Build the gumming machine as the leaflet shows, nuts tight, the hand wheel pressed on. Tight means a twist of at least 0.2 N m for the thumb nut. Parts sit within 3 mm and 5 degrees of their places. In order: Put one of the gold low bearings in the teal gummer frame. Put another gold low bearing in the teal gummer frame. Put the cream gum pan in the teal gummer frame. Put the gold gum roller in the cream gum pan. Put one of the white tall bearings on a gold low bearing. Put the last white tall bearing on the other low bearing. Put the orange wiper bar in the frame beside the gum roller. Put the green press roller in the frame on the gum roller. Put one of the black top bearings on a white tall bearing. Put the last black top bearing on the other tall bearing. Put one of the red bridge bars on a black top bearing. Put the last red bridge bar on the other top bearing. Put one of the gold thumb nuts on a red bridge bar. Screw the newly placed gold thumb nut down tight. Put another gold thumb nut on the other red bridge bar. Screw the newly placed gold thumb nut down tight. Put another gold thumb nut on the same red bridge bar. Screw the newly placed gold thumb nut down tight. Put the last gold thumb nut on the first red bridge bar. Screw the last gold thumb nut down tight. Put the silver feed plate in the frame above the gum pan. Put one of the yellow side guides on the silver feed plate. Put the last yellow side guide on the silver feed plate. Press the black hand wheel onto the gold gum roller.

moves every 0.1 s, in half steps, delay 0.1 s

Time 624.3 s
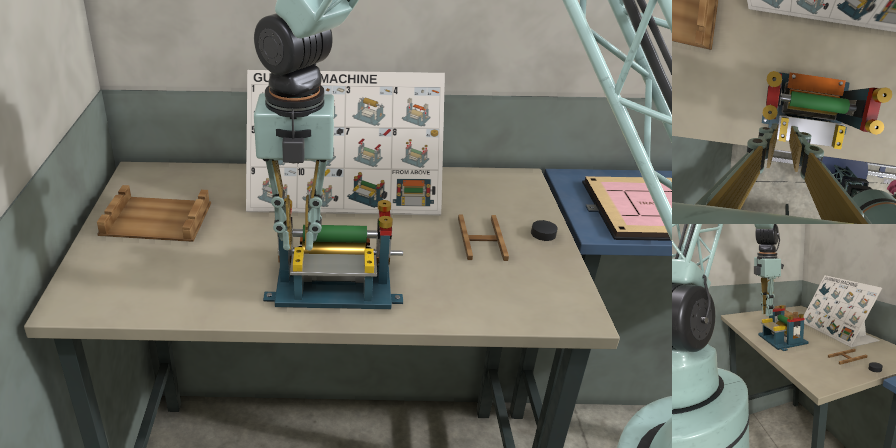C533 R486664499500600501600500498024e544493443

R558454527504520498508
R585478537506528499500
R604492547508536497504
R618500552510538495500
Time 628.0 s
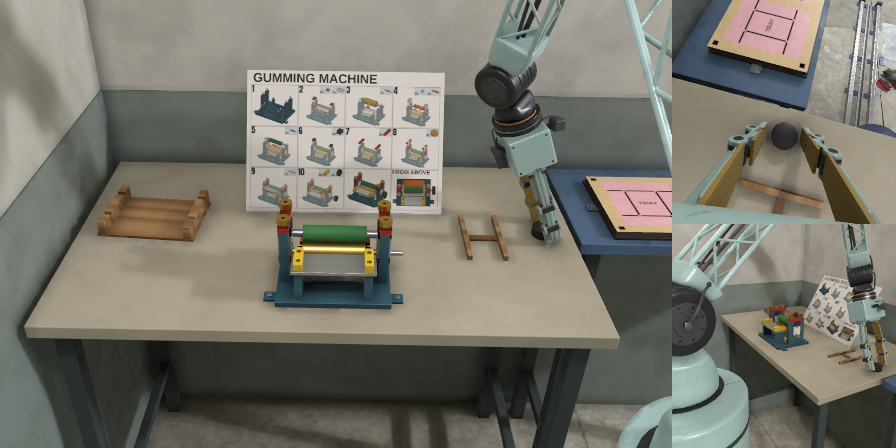C533 R609694552538593504511499401065e589513492

R500502500
hold
hold
hold
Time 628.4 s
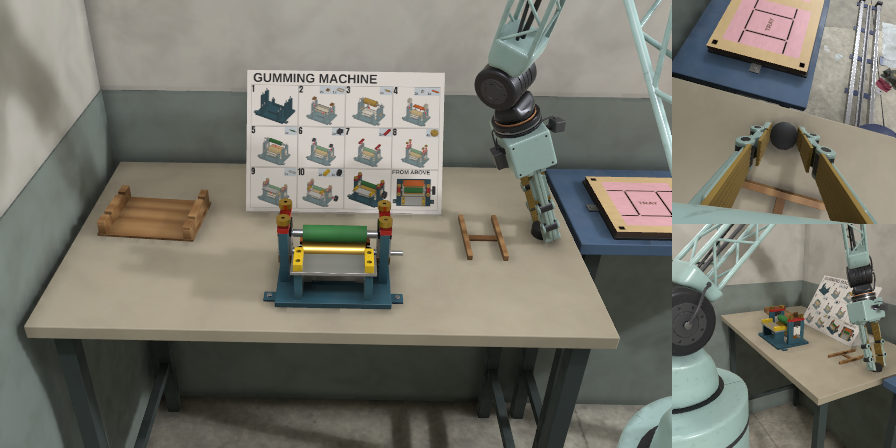C533 R609694552537593504511499401050e589513492

R500498500
R498492500500500502500
R494482496499502506500
R483464489499502514500
R473450482498502522500
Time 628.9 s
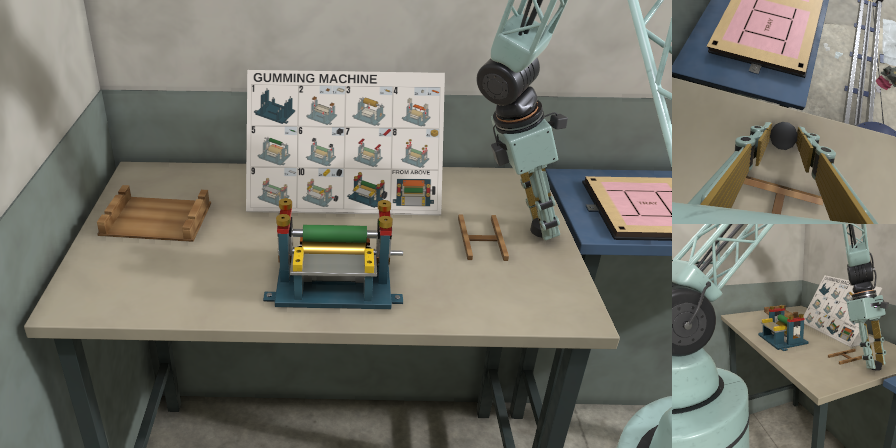C533 R608691551535594503511500401050e590511491

R464452475497502530500
R458468472495502536500
R456482470495504538500
R458494472495504540500
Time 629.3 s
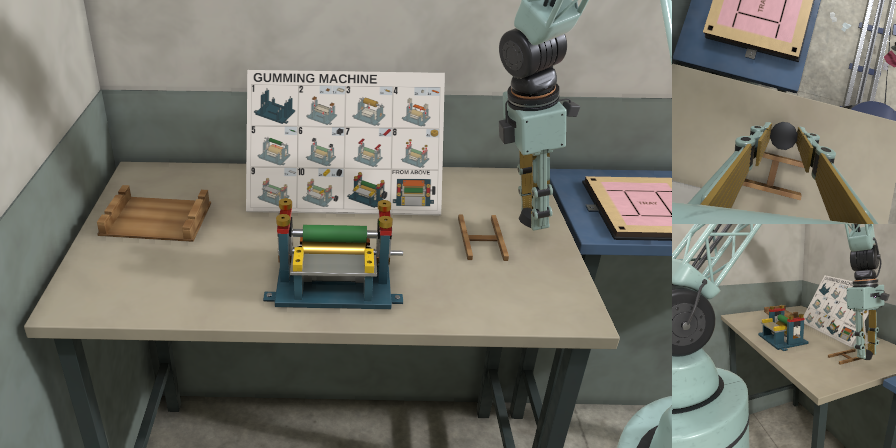C533 R600683546515599502509501400050e596501481

R460498475495502538500
R460500477495502538500
R460500475495504536500
R460500475497504536500
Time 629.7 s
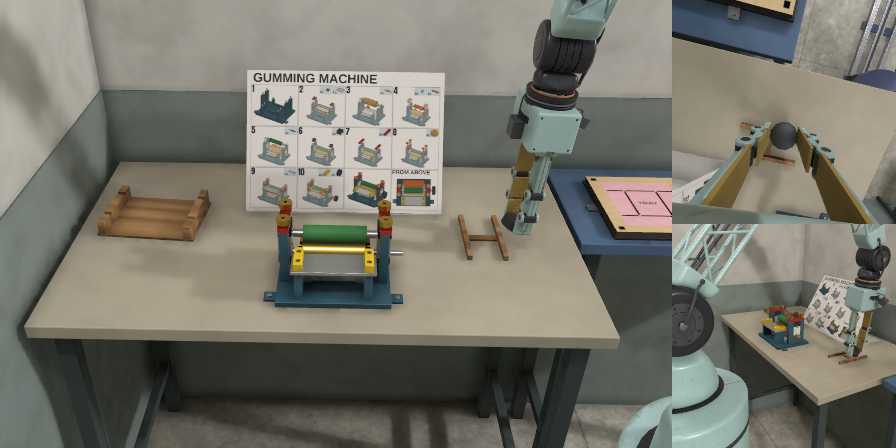C533 R591682540490599499507500400050e604498478

R460498475497502538500
R458498472499502540500
R454500470496504542500
R452500470498504544500
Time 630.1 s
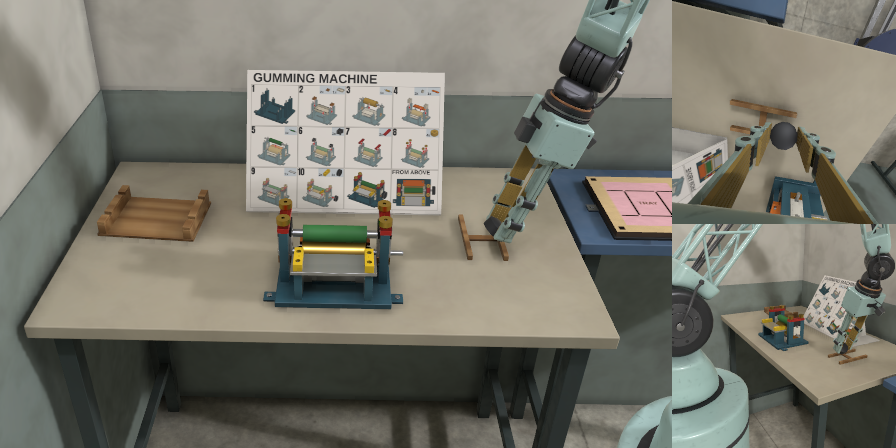C533 R582682533465594498505500400050e611498479

R450498470498502544500
R450496470498502546500
R453498468498504546500
R453500468498504546500
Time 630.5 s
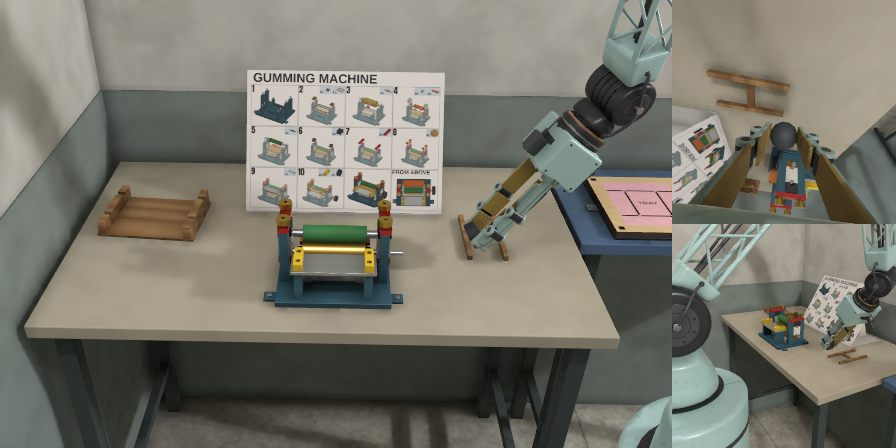C533 R571682526438579499502500400050e619504485

R453498468498502544500
R452500470498502544500
R452498470498502544500
R458498472501504540500
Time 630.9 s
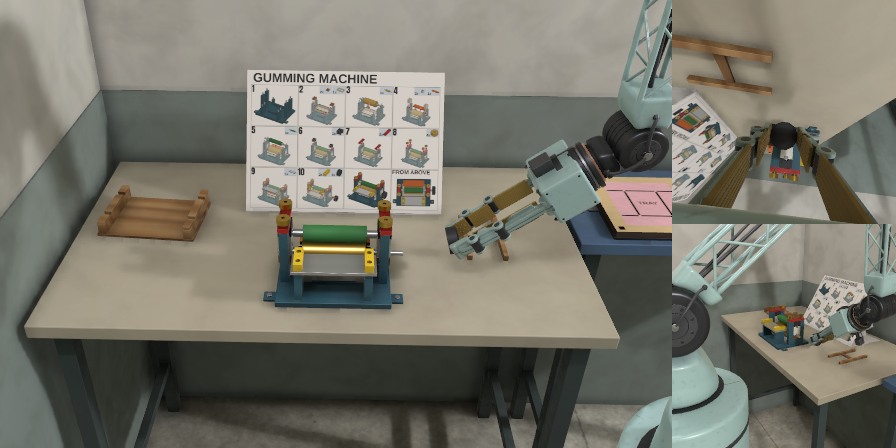C533 R560682519418557500500500400050e626516496

R466498477501502532500
R477504484500502522500
R489510493499500514500
R496516498
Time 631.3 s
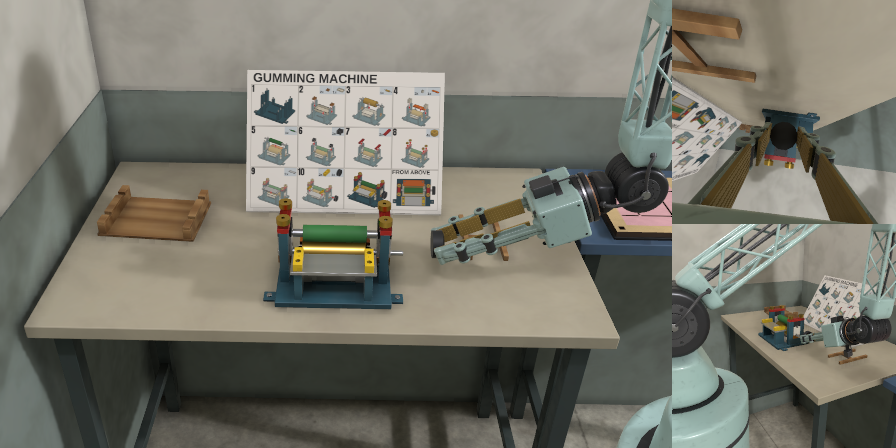C533 R553682515408539502498500400050e630530507

R500524498
R500522498
R500512500
R500506500
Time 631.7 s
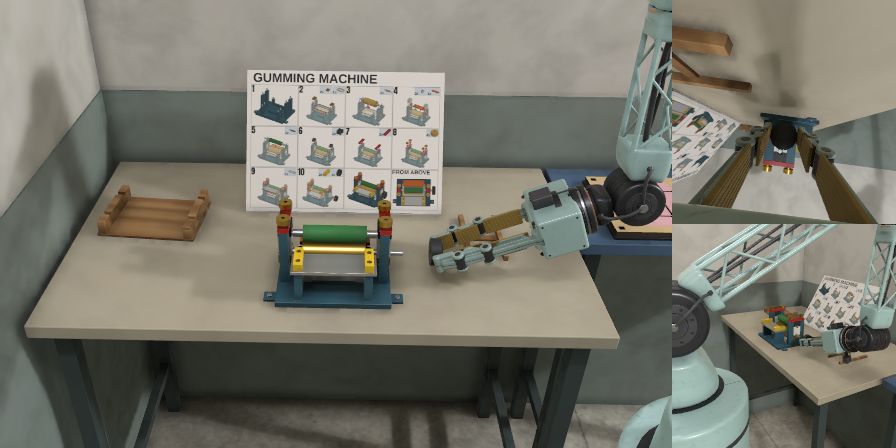C533 R553686515407537502498500400050e631536512

hold
hold
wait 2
R498500500
R494500499
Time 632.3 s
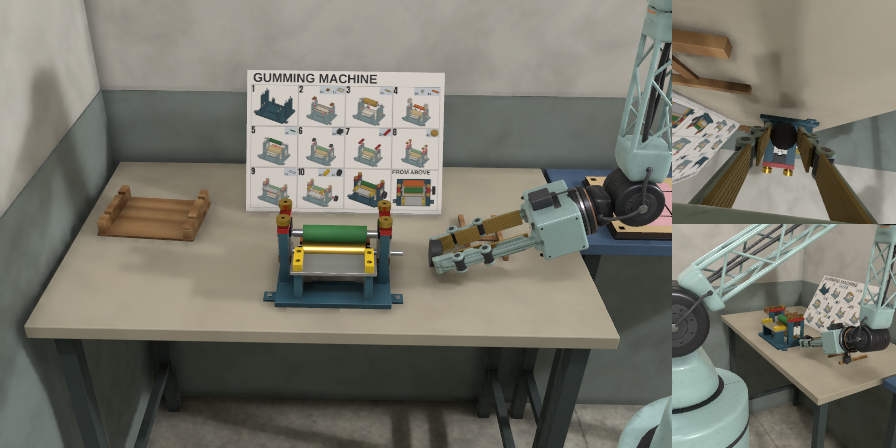C533 R553687515407538502498500400050e631537512

R486502499
R478502500
R468500499
R464498499
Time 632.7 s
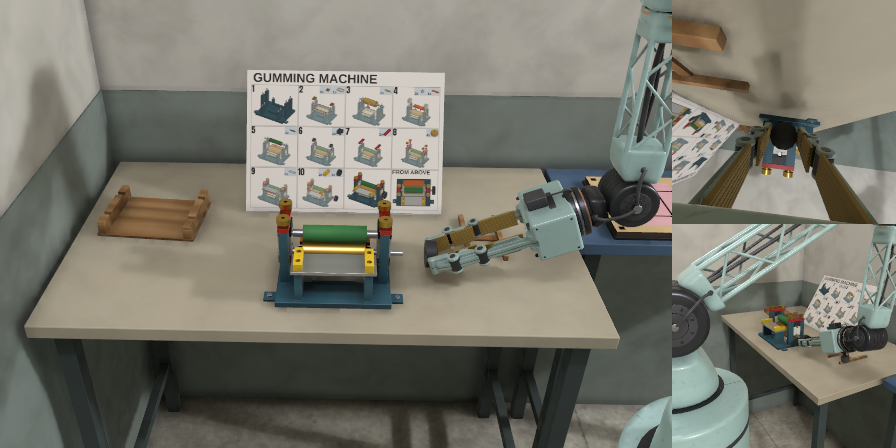C533 R550687515407538501498500400050e628537513

R468500499
R474500502
R484500501
R492500499
